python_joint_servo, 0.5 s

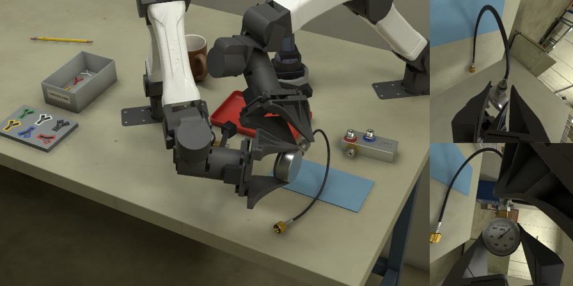R joints 4 22 117 -25 19 50, 447 -98 141, 22 97 -13, -27 19 95, 62. L joints 64 44 54 63 145 4, 390 -60 142, 82 20 -54, 36 55 75, 40. Camera 1406 -337 969, -78 9 -62, 13 99 -3
right.servo_j([0.076, 0.377, 2.042, -0.430, 0.329, 0.866])
right.gripper.move(0.062)
left.servo_j([1.115, 0.764, 0.951, 1.095, 2.536, 0.068])
left.gripper.move(0.040)

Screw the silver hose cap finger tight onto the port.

right.gripper.move(0.057)
left.servo_j([0.908, 0.375, 1.433, 0.641, 1.895, 0.097])
